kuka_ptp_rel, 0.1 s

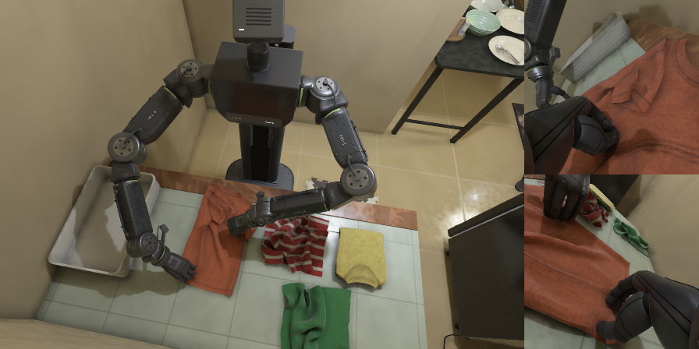R joints 78 34 -100 60 127 -47 -65, 611 -159 876, 0 3 -100, 31 95 3, 26, tips 13 20 104, 18 58 105, 4 59 105, -11 59 102, -23 61 92. L joints 87 29 -117 105 69 -26 14, 445 -13 874, 1 -2 -100, -29 96 -3, 0, tips 12 -41 103, 14 -46 106, 3 -40 105, -11 -38 102, -23 -40 92. Torso joints 754. Base. Camera 750 102 1909, -46 -5 -89, -15 99 2

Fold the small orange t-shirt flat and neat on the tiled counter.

R: PTP_REL {A1 -0.19, A2 -0.50, A3 0.42, A4 -0.97, A5 0.20, A6 -0.66, A7 -0.97}
R: GRIP(25.9)
